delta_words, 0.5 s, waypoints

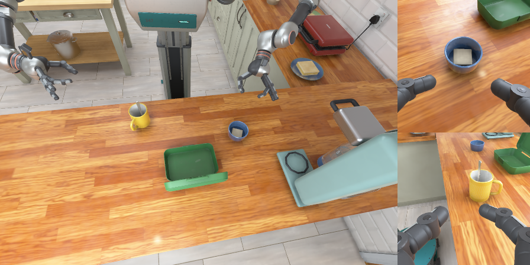R -482 535 554, 95 31 -5, -3 -7 -100, 34, tips 0 -26 145, 23 103 129, 0 25 147, -23 103 129. L 256 592 542, -26 58 -77, -95 0 32, 58, tips 0 39 135, 23 -102 129, 0 -37 137, -23 -103 129. Base. Camera 742, 4 86 50, 100 -5 0

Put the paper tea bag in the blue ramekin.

done
